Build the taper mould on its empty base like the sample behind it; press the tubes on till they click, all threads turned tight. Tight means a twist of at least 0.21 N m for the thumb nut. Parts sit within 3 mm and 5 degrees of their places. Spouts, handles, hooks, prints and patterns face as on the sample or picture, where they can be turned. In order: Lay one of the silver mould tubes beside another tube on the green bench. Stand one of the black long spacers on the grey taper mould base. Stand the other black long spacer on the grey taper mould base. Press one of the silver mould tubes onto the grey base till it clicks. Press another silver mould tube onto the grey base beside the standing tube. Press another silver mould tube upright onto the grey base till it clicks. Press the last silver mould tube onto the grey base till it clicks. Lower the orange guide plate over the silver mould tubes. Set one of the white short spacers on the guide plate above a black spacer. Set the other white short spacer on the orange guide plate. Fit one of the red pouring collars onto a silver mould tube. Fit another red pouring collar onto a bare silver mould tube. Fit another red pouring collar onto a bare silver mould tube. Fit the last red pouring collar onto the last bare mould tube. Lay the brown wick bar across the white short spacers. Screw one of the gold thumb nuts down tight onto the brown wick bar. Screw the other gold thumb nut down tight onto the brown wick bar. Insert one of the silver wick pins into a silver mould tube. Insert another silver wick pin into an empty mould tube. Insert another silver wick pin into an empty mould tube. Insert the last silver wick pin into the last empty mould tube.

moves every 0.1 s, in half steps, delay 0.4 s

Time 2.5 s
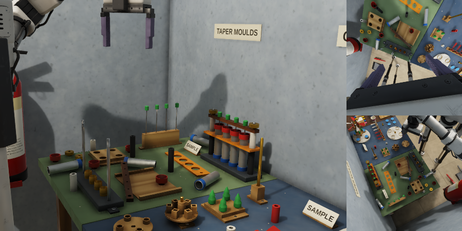C512 R473511493499600499590500456110e402489530

B509507479
B504503489
hold
hold
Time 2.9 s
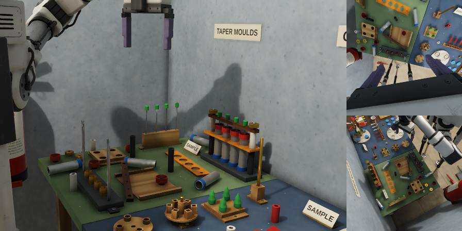C512 R484511489499600499584500445110e416489535

hold
hold
hold
hold
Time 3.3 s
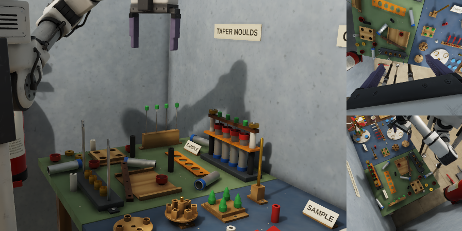C512 R486510488499600499582500443110e419489536

R508516517
R517532540502502498500
R530538568504504497500e482520512
R538532587504506497500e473504505
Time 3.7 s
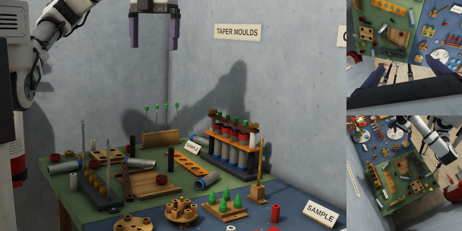C512 R486510488499600499582500443110e419489536

R542524600504506497500e481508506
R543522606507506495500
R543522606507506495500
R544522604506506497500e501510504
